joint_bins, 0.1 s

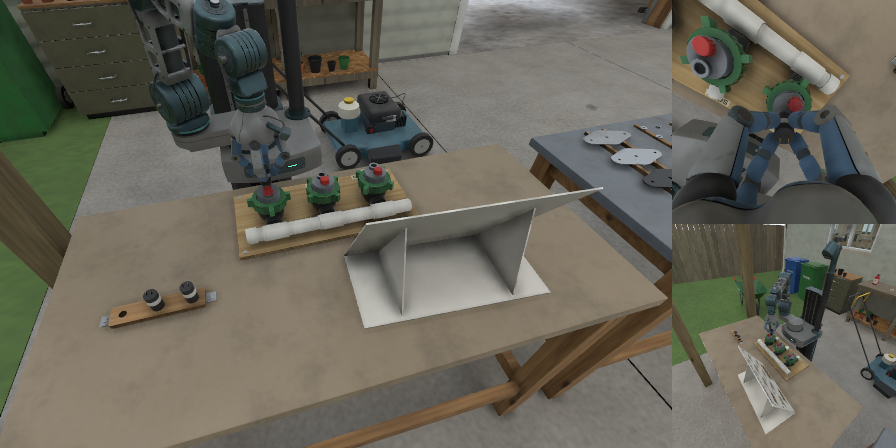R joints 86 -118 2 111 0 67 135, 343 5 157, 0 0 -100, -22 -98 0, 23, tips 0 -20 158, 21 0 157, 0 22 158, -22 0 157. Torso joints 584. Base. Camera 1021 -12 647, -67 19 -72, 28 96 -1

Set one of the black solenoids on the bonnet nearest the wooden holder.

124 132 125 132 128 127 95 49 128 126 128 130 128 128 128 130 128 126 128 128 128 128 128 128
